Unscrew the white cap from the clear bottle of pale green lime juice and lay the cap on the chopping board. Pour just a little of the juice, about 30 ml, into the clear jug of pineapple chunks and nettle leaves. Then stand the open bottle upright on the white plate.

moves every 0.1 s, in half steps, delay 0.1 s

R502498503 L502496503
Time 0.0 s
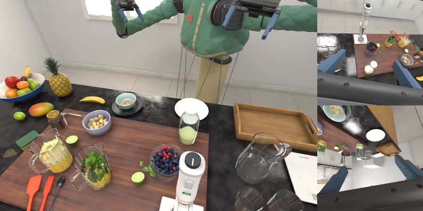C542 R464572512546567442567516572110e421624631 L563546384452561437418493557110e709552426

R502498492505506497500 L498502501498502501500
R506498474514518492500 L495512496498506501500
R510498451524530485500 L490524487499510503500
R514498430532540480500 L487532480497514504500
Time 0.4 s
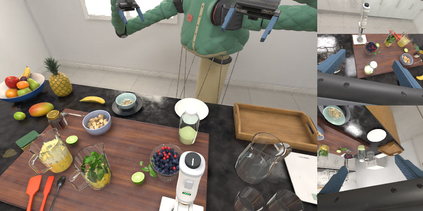C542 R465572506543570444577504564110e419620625 L561550382448560439420493560110e710552427

R517498420537548477500 L482540476496518505500
R518498417539552476500 L480546472494522506500
R517500415539556476500 L477548471495524507500
R518500417537556477500e497458399 L477548471495524507500
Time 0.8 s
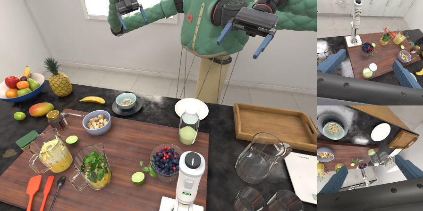C542 R469573487537579451593474528110e415608605 L557560375437556446431492572110e713553430

R518502417536556478500 L476550474495522507500
R518506417535558481500 L477550474494522506500e490510485
R516508418534560483500 L479550475494522506500
R516508418532560484500 L481550478495522507500
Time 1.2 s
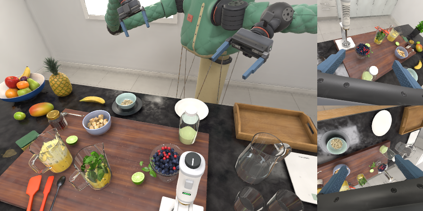C542 R472574470531585458590460484110e415602590 L552571369428552454443492582110e712554430

R518510417531560485500 L483550486497522506500
R518512417531562485500 L485552490496522505500
R517514415530566488500 L486554496494522506500
R519516414528566489500 L488556500495522507500
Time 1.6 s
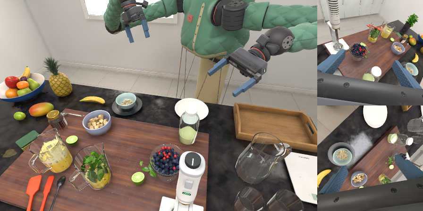C542 R475577451524591467567460437110e418593571 L548583365419547465457493590110e712554429

R520518416525566491500e528440418 L491556505495522507500e484518479
R516518418524564494500e529436424 L493558508496522505500e486532478
R514520419524566494500 L494558517496522505500e489546481
R517524415523568496500 L496560521496522505500
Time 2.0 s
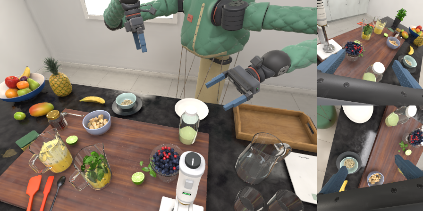C542 R479582431516596477525473407110e424581554 L546596365412543478473494596110e710556427

R517526415520568498500 L498560522494522506500
R519526414518568499500e561466409 L499560528494522506500
R519528419519568501500e561446416 L500558530496520505500e492546490
R516528418518568504500e571448413 L500558532496520505500e491580496
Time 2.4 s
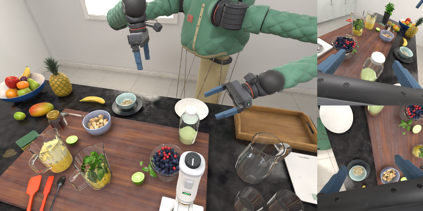C542 R483590410507599488469491405110e438571531 L545612370408538493491497600110e711572426

R514528419515568506500 L500556530496520505500e486590496
R518532421514566504500e588466412 L499552528494520506500e487586498
R515524437511554503500e581460423 L500538521496514505500
R509516454506540503500e569476439 L500524516498510501500
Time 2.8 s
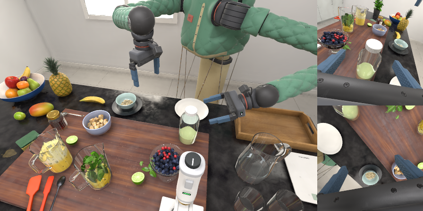C542 R486596394502600497432499427110e450565518 L545622374406534502503500600110e710584428

R504506477504522503500 L501512513500506500500
hold
R500496504498502501500
L500496504
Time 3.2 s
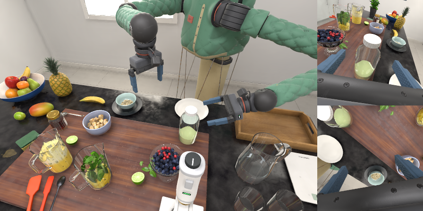C542 R486598389500600500422500437110e457561512 L545625376406534506506500600110e710589428

hold
hold
L503496501
R502494503 L504494503
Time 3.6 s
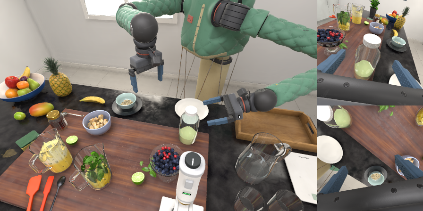C542 R487598389500600500422500438110e457561512 L545625376406534506506500600110e710589428

hold
hold
hold
hold
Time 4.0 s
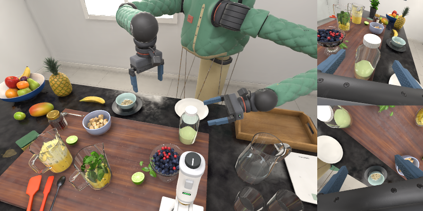C542 R487598389500600500422500438110e457561512 L546625376406534506506500600110e710589428

L490510503
L480528504
L466548505
L456560504
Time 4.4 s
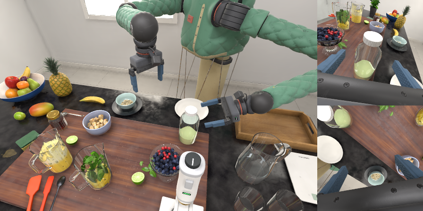C542 R487598389500600500422500438110e457561512 L541631376406534506506500600110e707589424

L454562503497500499500
L457554505
L458544507
L463530507
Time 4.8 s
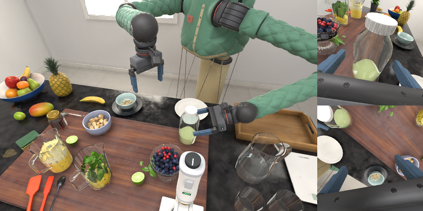C542 R487598389500600500422500438110e457561512 L531644376406534506506501600110e698591415

L467520507e457496460
L471512505e461488462
L484506504e472494474
hold
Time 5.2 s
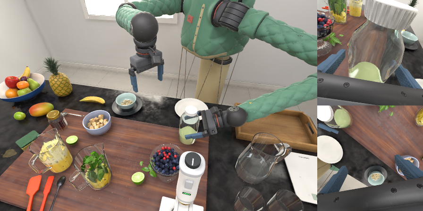C542 R487598389500600500422500438110e457561512 L525648377406534506506501600110e692589409

hold
L502492503500500500460
L500494504500500500460
L500496504500500500460
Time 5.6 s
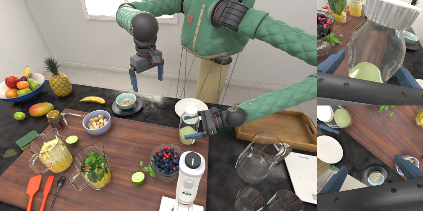C542 R487598389500600500422500438110e457561512 L525648377406534506506501600091e691588409

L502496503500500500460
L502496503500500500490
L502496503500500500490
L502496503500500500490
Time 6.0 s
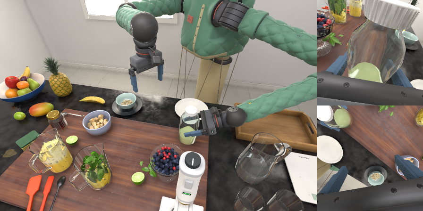C542 R487598389500600500422500438110e457561512 L525648377406534506506501600083e692589409

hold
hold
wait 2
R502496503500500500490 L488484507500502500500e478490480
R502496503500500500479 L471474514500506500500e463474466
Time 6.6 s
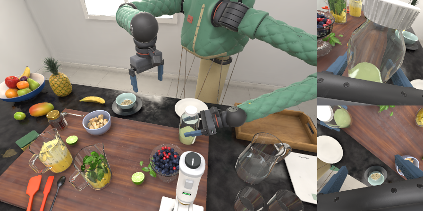C542 R487598389500600500422500438102e457561512 L524648377406534506507501600084e691588408

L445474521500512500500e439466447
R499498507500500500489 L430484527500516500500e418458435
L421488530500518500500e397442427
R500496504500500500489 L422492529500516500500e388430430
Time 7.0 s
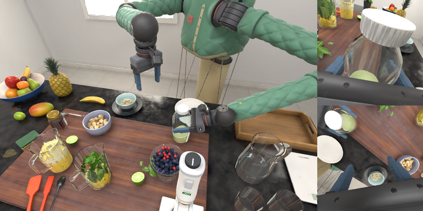C542 R487598389500600500422500438078e457561512 L512645381407534515516500599085e680581400

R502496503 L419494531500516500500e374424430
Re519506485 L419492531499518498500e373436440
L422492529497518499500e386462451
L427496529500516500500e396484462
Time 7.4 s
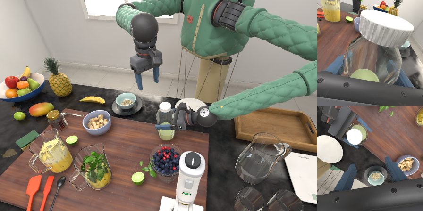C542 R487598389500600500422500438067e457560512 L492645387411535528531501595086e652566385

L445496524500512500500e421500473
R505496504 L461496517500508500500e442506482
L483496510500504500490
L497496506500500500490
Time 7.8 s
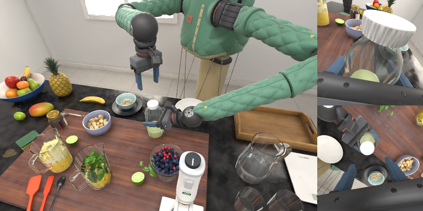C542 R487598389500600500422500438067e457561512 L482645390413534534537500593082e643565381

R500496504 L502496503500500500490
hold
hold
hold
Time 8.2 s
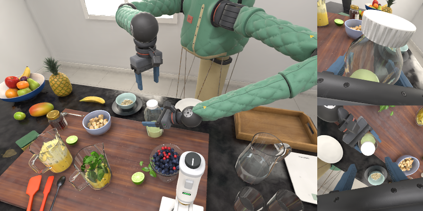C542 R487598389500600500422500438067e457561512 L482645391413534535537500593082e642566381

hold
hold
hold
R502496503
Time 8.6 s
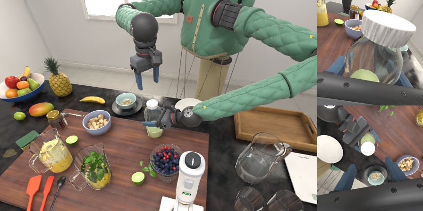C542 R487598389500600500422500438067e457561512 L482645391413534535537500593082e642566381

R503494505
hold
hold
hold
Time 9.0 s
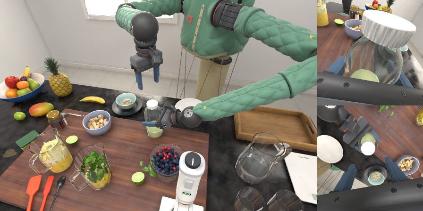C542 R487598389500600500422500438067e457560512 L482645391413534535537500593082e642566381

R504514503 L502496503499500498518
R506534503
R510556501
R510566501499500498500 L501496502
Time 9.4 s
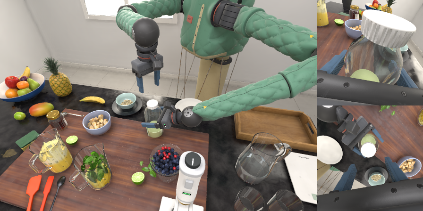C542 R488605389499600500422500438067e457564512 L482645391413534534537500593100e642566381

R510562501 L505502502
R506552503 L509508500
R505544504500500500500 L512512500e495518496
R502538503 L510510501e494518497
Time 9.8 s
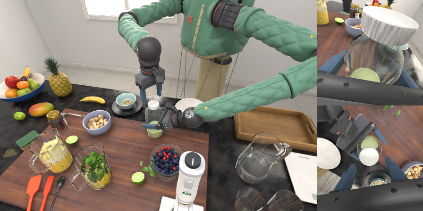C542 R490617388500600500422500437067e457570512 L483646390413535535537500593100e643566381

R502534503 L509504500e491510496
R502528503 Le485504494
R500514504 L502496503
hold
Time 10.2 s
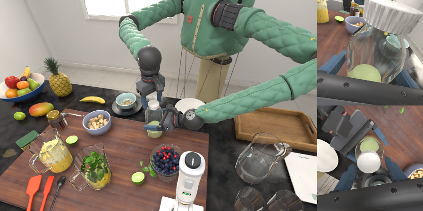C542 R490624388500600500422500438067e457575512 L485648390413535535537500593100e644568382

hold
R502496503500500500460 L501494502500500500460
R502496503500500500460 L501496502500500500460
R502496503500500500460 L502496503500500500460
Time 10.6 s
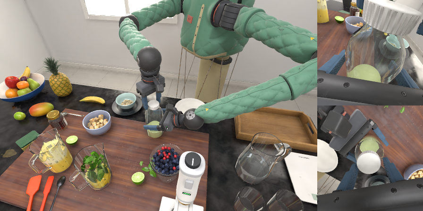C542 R490624388500600500422500437050e457575512 L485648389413534534537500593082e644568382

R500496504500500500490 L500496504500500500460
R499496503500500500490 L500496504500500500490
R502496503500500500490 L502496503500500500490
L502496503500500500490
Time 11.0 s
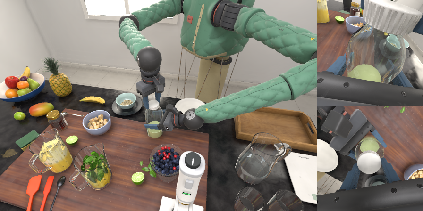C542 R490624389500600501422501437049e457575512 L485648390413534534537500593083e644568382

hold
hold
hold
hold
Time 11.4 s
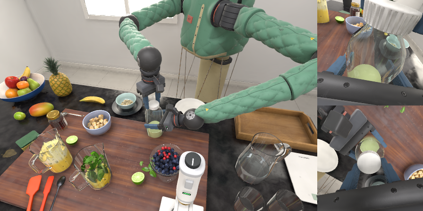C542 R490624389500600500422501438049e457575512 L485648390413534534537500593083e644568382

R499496503500500500515
R499496503500500500513
hold
R502498503
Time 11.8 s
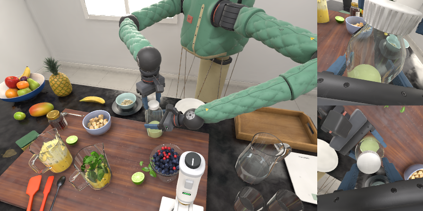C542 R489624388501600501422501437062e457575512 L485648390413534534537500593083e644568382

hold
hold
R504496503
R508496498
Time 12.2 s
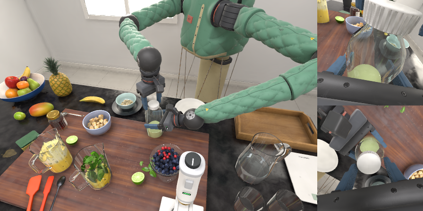C542 R490624388500600501422501437062e457575512 L485648390413534534537500593083e644568382

R510496497500500500460
R507498501500500500460 L502496503
R504498503498500501460
R502498503498500501460
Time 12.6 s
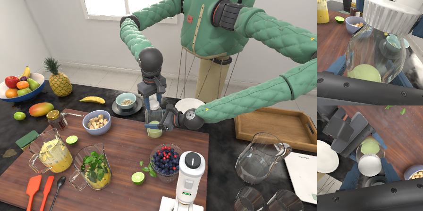C542 R491624387500600500422500438050e458575511 L485648390413534534537501593083e644568382

R502496503500500500490 L500496504
R502496503500500500490
R502496503500500500490
hold
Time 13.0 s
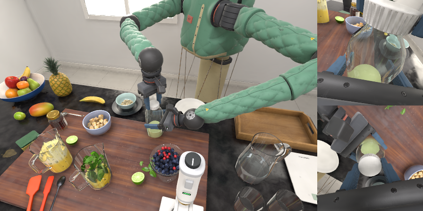C542 R491624387500600501422501438049e458575511 L485648390413534534537500593083e644568382

hold
hold
hold
R502496503497480499500
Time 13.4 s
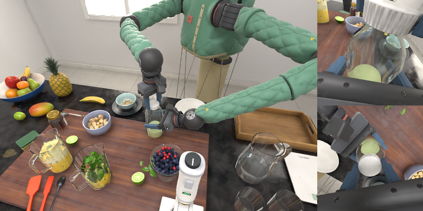C542 R491624387500600501422501438049e458575511 L485648390413534534537500593083e644568382

R502496503497458499500
R502496503498426501500
R501496502500400500500
R501496502499390498500
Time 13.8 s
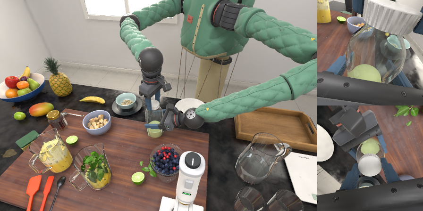C542 R491624387500600501452501413049e458574511 L485648390412534532535500594083e645569382

R502496503497392499500
R502496503497392499500
R502496503499394498500
R502496503499392498500
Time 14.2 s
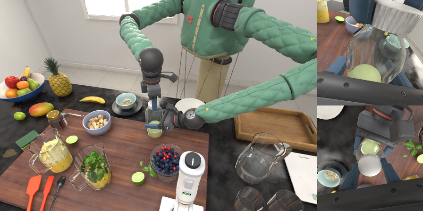C542 R491624387500600501530501405049e458572511 L485648390413535534536501593083e644568382

R502496503499394498500
R502496503501394497500e520510487
R502496503501396497500
R503496505501392497500
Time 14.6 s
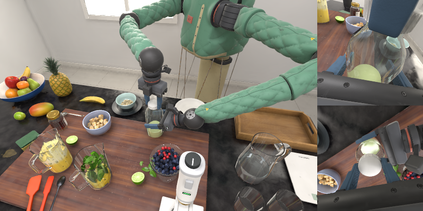C542 R491624387499600500594501465049e458571511 L485648390413535534536500593083e645568382

R503496505501394497500
R503496505501394497500
R501496506501394497500
R500496504502394499500
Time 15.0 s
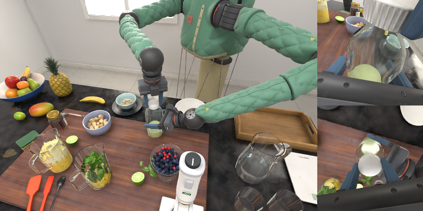C542 R491624387500600499591501542049e458570511 L485648390413535534536500593083e645568382

R500496504502392499500
R500496504502392499500
R501496506502392499500
R501496506502394499500
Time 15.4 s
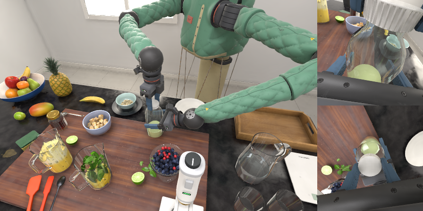C542 R491624387500600499532501595049e457570511 L485648390413535534536500593083e644568382

R500496504503394501500
R500496504503396501500
R500496504500392500500
R500496504500392500500
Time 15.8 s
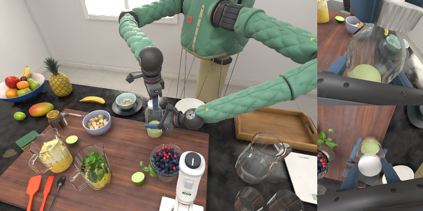C542 R491624387501600500455501589049e457569511 L485648390413535534536500593083e644568382

R500496504501394502500e525512479
R500496504501412502500
R502496503500430500500
R502488503500462500500
